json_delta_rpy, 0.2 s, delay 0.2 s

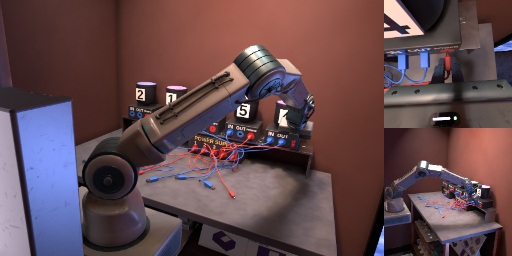R 677 -347 144, 53 0 -85, -1 -100 -1, 12. Base. Camera -385 -375 502, 88 37 -30, 41 -91 6

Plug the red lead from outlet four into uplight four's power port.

{"arm": {"position": {"x": 0.8, "y": -0.4, "z": 0.5}, "grip": 0.00}}
